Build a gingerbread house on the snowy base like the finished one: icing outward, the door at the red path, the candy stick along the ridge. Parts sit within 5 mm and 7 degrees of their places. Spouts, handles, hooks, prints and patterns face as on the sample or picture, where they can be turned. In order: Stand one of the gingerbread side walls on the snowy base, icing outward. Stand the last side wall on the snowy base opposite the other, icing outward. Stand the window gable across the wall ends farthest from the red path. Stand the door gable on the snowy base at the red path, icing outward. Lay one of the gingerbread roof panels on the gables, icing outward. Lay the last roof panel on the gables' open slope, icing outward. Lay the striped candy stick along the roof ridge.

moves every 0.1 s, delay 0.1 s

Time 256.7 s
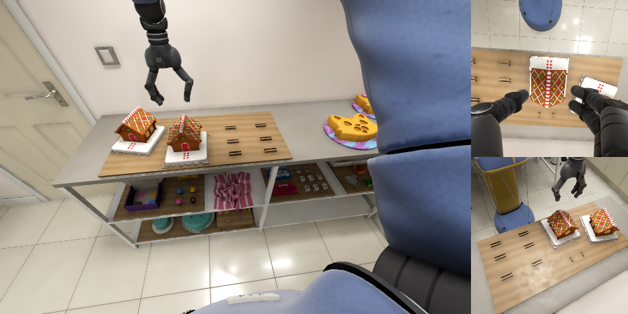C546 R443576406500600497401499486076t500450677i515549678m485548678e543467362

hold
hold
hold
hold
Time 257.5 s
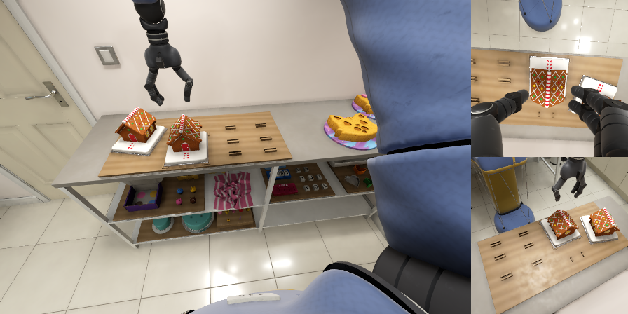C546 R443576406500600497401499486076t500450677i515549678m485548678e543467362

done
